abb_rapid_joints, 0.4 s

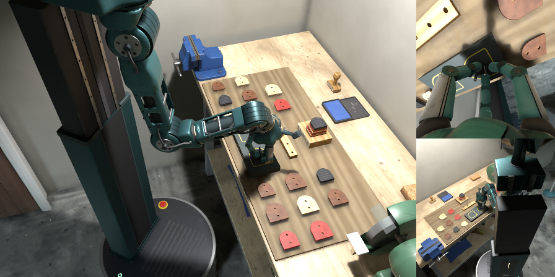R joints -19 2 118 30 -92 137, 380 159 912, 0 0 -100, -33 -94 0, 16, tips 0 -17 152, 14 8 151, -14 8 152. Torso joints 750. Base. Camera 550 -613 1870, -28 60 -75, 91 41 -1
MoveAbsJ [-18.6,2.1,117.5,30.2,-92.1,136.8], vmax, fine, tool0;
g_MoveTo 16.3;
Set_thumb [0.0,-17.4,151.9];
Set_index [13.8,7.9,151.5];
Set_middle [-13.9,8.0,151.5];
Set_torso [749.9];
Set_base [0.0,0.0,0.0];

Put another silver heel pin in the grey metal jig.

MoveAbsJ [-20.0,4.4,120.0,29.7,-95.7,140.3], vmax, fine, tool0;
g_MoveTo 19.4;
Set_thumb [0.0,-17.9,151.9];
Set_index [15.8,9.5,152.1];
Set_middle [-15.5,8.7,152.5];
Set_base [-0.1,0.0,0.0];
